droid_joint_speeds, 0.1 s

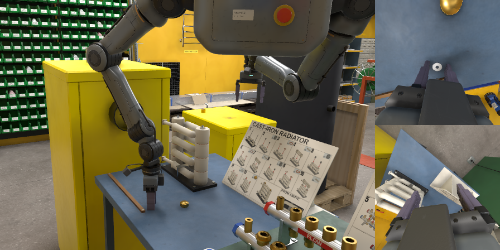R joints 30 -12 -28 79 11 -111 19, 535 6 347, 0 0 -100, 0 -100 0, 94. L joints 36 55 -123 95 -9 -33 35, 127 333 12, 0 -1 -100, -98 -20 0, 40. Torso joints 681. Base. Camera -940 15 608, 95 17 -26, 18 -98 3

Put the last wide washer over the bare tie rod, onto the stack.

[0.00, 0.00, 0.00, 0.00, 0.00, 0.00, 0.00, 0.00, 0.00, -0.01, 0.00, 0.00, -0.01, 0.00, 0.01, 0.79, 0.000, 0.000, 0.000, 0.00]
